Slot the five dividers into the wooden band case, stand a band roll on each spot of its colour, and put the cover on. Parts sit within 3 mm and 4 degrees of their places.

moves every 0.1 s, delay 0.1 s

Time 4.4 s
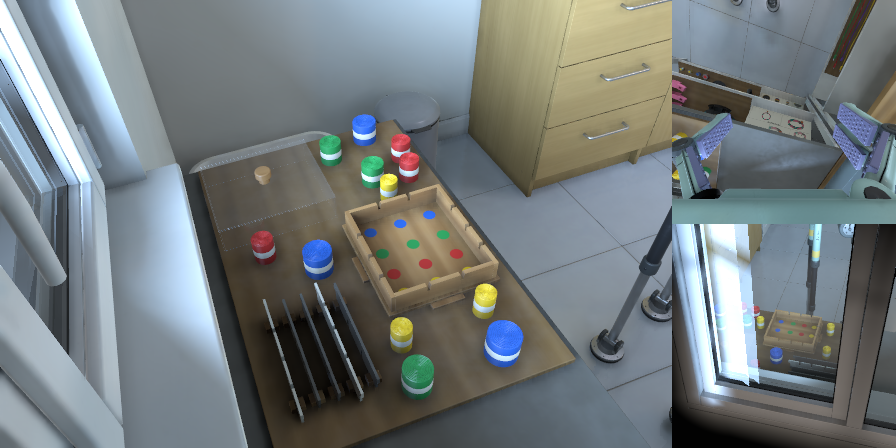C545 R641641340500600500559500419120e726601364

hold
B504499498
B513496491
B525492483
B538487475
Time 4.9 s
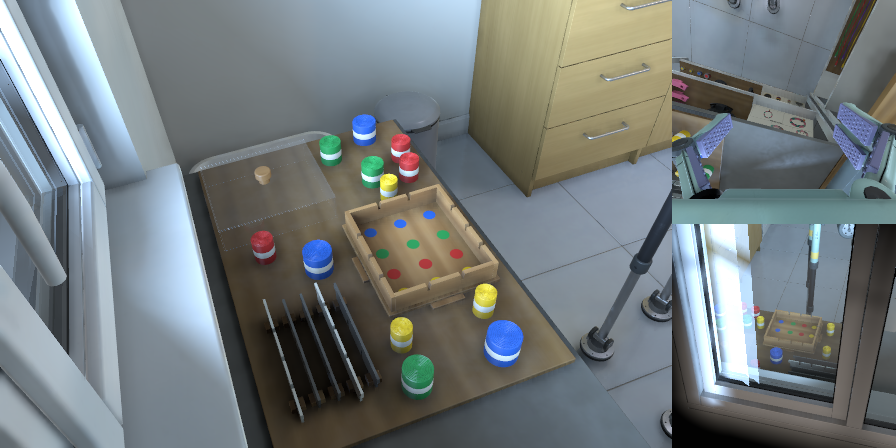C545 R636640341500600500558500418120e722601363

B548484468
B554482463
B556481462
B557480462
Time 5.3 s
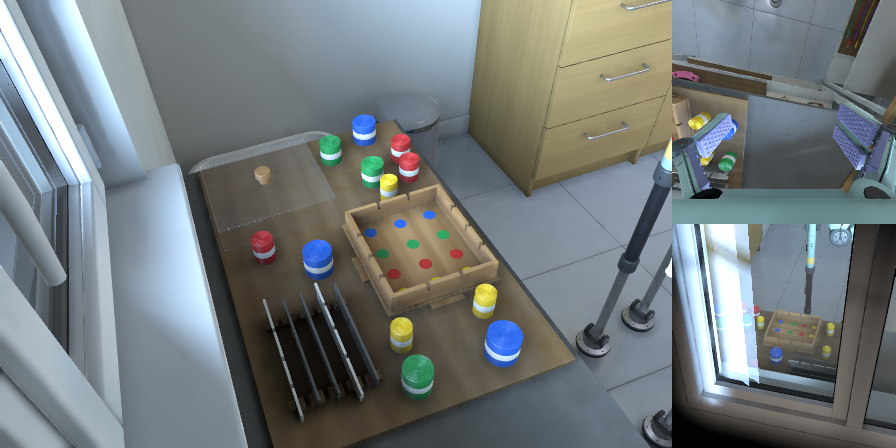C545 R601641344500600500549500413120e693601358

B556480462
B550483466
B541486472
B530490480
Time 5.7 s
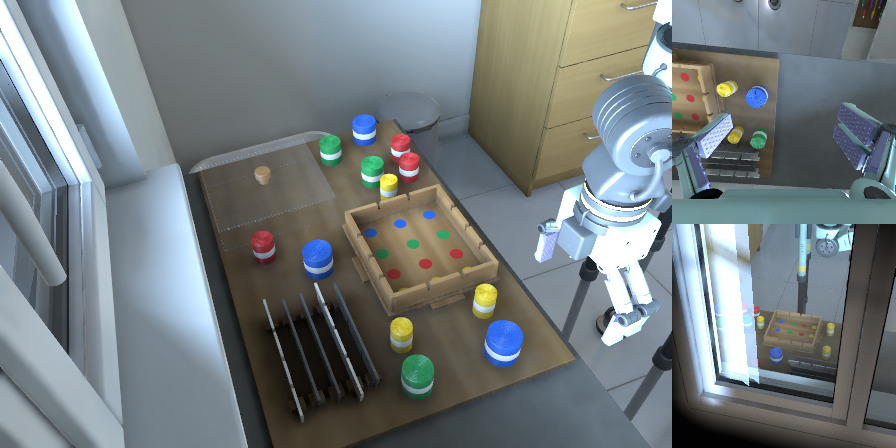C545 R563641353500600500539500408120e655600357

B519494487
B507498495
hold
hold
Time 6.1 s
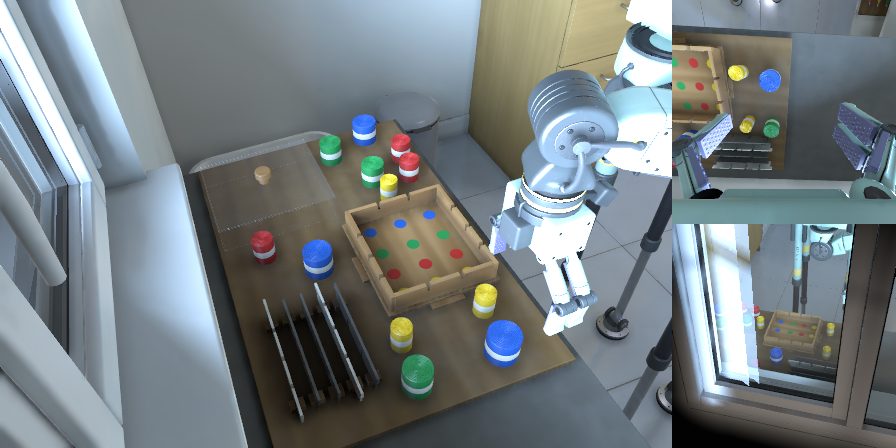C545 R553641356500600500536500407120e641600357

hold
hold
hold
R498500500500499500460
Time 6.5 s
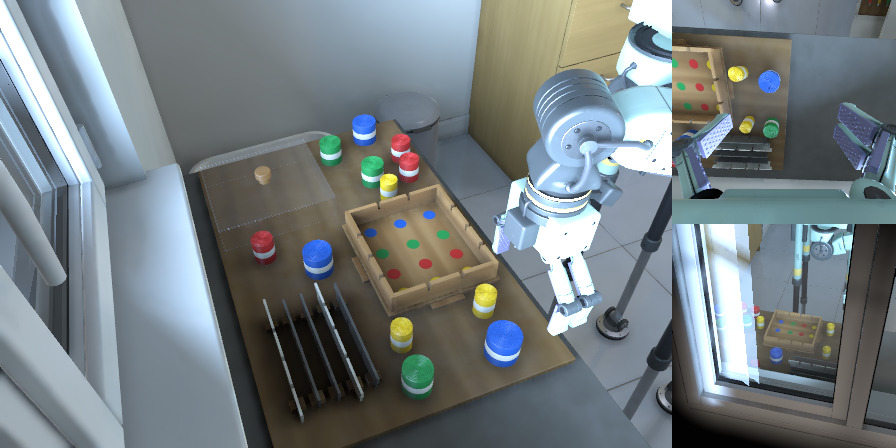C545 R554641356500600500536500407120e641601357

R488504502500494500460
R476507504500488500460
R464510506500482500460
R456513507500477500460
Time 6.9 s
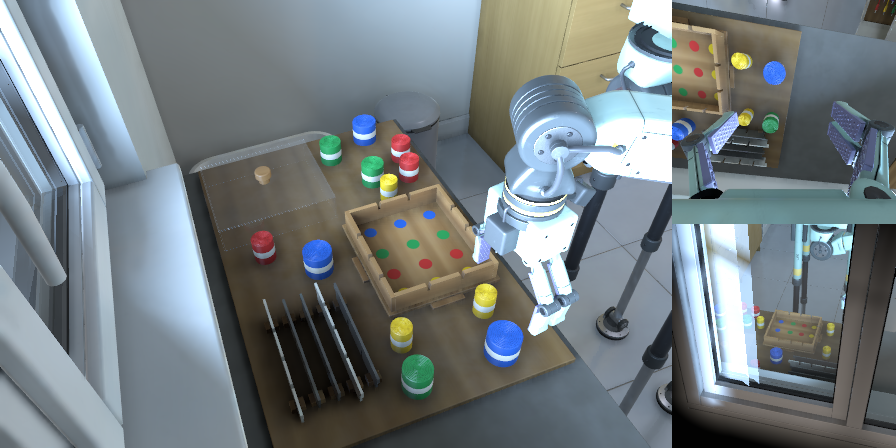C545 R546643357500600500548500412105e636600356

R451514508500475500460
R450514508499474501460
R451514508499474501460e454505502
R451514508500475501460e452513502
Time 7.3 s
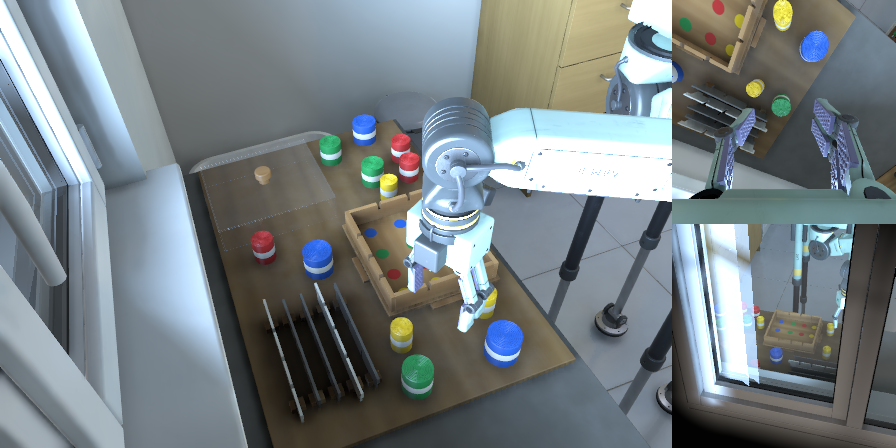C545 R525649360501600500577500437069e617598356

R450515508500475501460e452512506
R450515508499474501460
R451514508499474501468
R450514508499474501500
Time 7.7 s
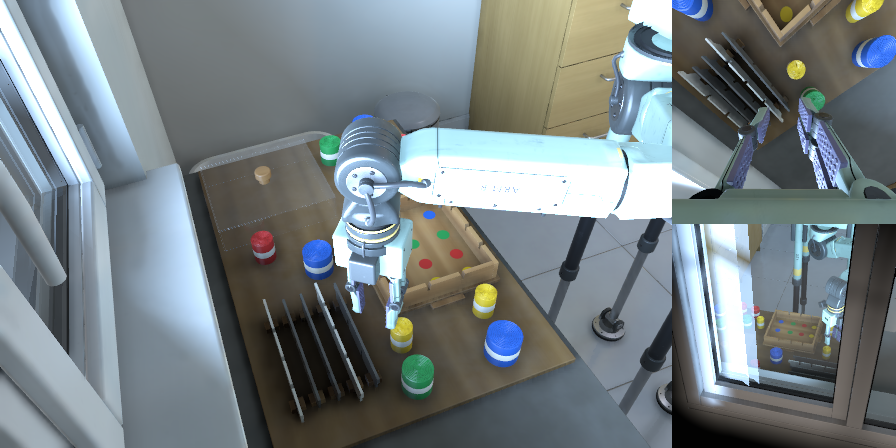C545 R503655363501600500596499471032e596602358

R450515508499474501500
R450515508500474501500
R453514507500476501500
R457513507499478501500
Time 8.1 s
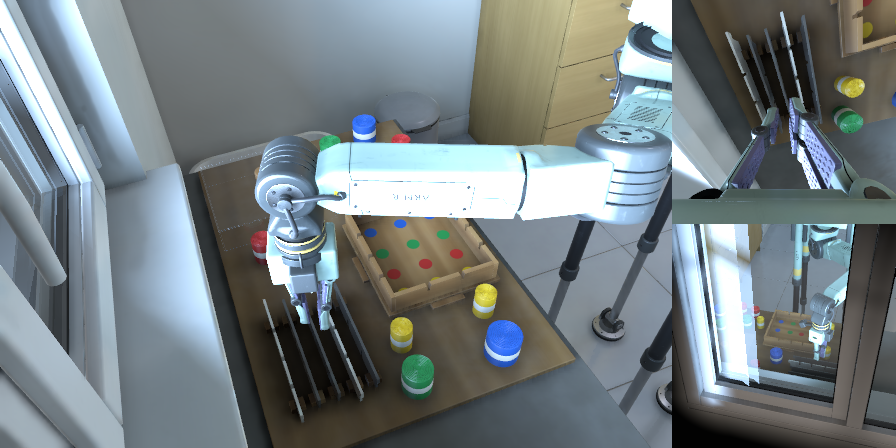C545 R484661365501600501600499504014e574607367

R466510505499482501500
R477507503499488501500
R488503501499494501500
hold
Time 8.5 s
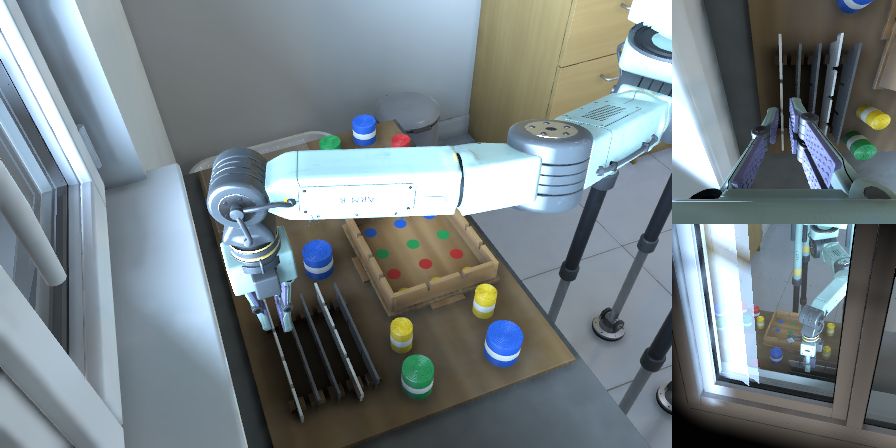C545 R469665368501600500595499532014e558612378

hold
hold
R500510497
R501520495
